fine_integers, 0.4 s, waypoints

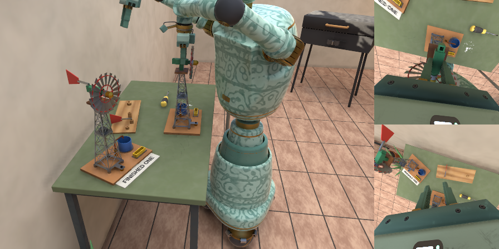R 553 -193 477, 33 6 -94, -7 -99 -9, 31. L 352 -58 333, 2 -2 -100, -56 -83 0, 21. Base. Camera 917 1000 729, -42 -75 -51, -88 48 0
55295,-19251,47668,-30197,1269,-5028,3069,35245,-5791,33276,29947,-9191,440,2113,0,0,0

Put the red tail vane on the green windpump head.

55334,-19240,47660,-30200,1269,-5026,3069,35092,-5594,33116,29787,-9131,1120,3213,3,-8,-1
